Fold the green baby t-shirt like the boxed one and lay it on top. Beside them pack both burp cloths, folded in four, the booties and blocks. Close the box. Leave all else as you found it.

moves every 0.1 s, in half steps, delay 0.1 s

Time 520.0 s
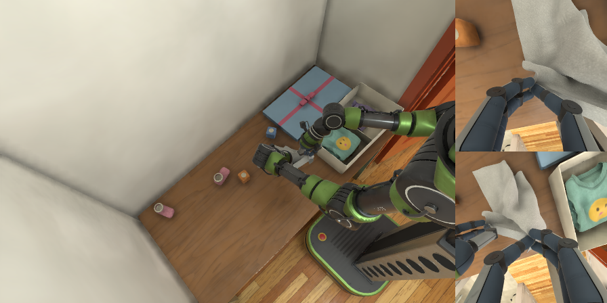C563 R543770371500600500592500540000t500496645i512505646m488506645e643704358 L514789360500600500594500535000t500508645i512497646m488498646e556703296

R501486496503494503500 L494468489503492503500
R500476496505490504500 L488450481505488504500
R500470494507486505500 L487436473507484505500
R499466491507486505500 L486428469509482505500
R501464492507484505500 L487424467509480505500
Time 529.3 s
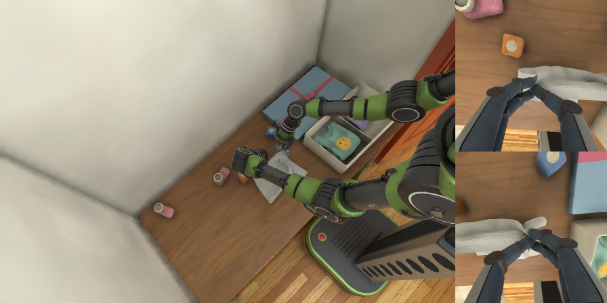C563 R520784386500600500575500567000t500496645i512505646m488506645e608692371 L491784360500600500575500566000t500508645i512497646m488499646e545700300

R504550500e497546503 L503550499e497546503
R504562501e490546505 L503562499e493550506
R502562501e490546505 L500560500e494550504
R502556501e494550504 L503556499e497552503
R503552499e497552501 L503552499e497552503
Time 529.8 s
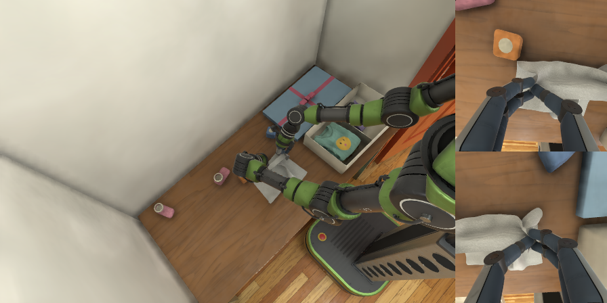C563 R520796386500600500575500567000t500496645i512505646m488506645e607700372 L491796360500600500575500567000t500508645i512497646m488499646e544709301

R504550500e499552502 L503550499e497552501
R504542500e504554500 L503542499e500552500
R504528501e506546500 L503526499e503544499
hold
hold
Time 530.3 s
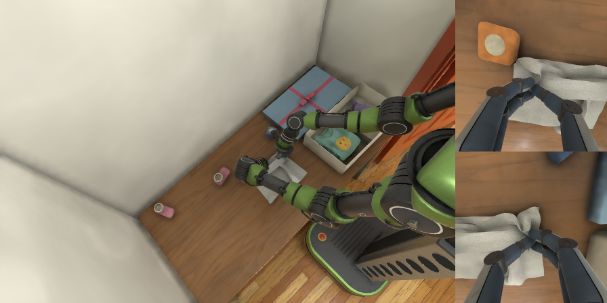C563 R520805386500600500575500567000t500496645i512505646m488506645e608713371 L491805360500600500575500567000t500508645i512497646m488499646e545721300

R503498499
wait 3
R502502501t500522487i500484492m500485493 L500502500t500478488i500516491m500516491
R502504501t500512493i500493496m500493496 L500504500t500487493i500507495m500507495
Rt500494499i500507500m500506500 Lt500503498i500492499m500490499
Rt500482500i500513500m500514501 L503502499t500514501i500483501m500486500
